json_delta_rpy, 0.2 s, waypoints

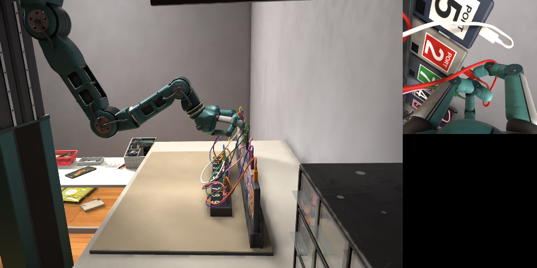R 656 114 171, 94 17 -31, 31 3 95, 24, tips 0 30 107, 14 8 136, -14 8 136. Base. Camera 759 -858 436, -23 93 -27, 97 24 -3

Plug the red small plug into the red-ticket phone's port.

{"arm": {"position": {"x": -0.6, "y": 1.2, "z": -1.6}, "rotation": {"roll": 0.1, "pitch": 0.7, "yaw": 0.0}, "grip": 0.06, "thumb": {"thumb_x": 0.0, "thumb_y": -0.1, "thumb_z": 0.1}, "index": {"index_x": -21.8, "index_y": -11.9, "index_z": -19.9}, "middle": {"middle_x": 21.2, "middle_y": -12.1, "middle_z": -19.1}}, "base": {"forward": -0.1, "left": 0.0, "turn_left": 0.0}}
